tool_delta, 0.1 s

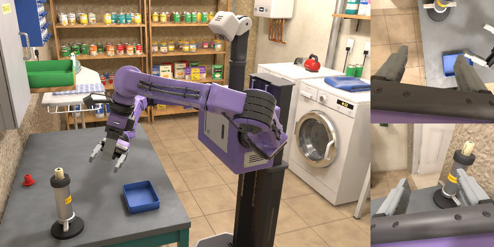R -270 535 947, -18 15 -97, -93 -36 12, 80. L -214 413 815, -32 95 1, -7 -3 100, 80. Base. Camera 720, 1 38 93, 100 -1 0

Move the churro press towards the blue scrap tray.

R484504522479502512500 L501503513505492497500 B500500500
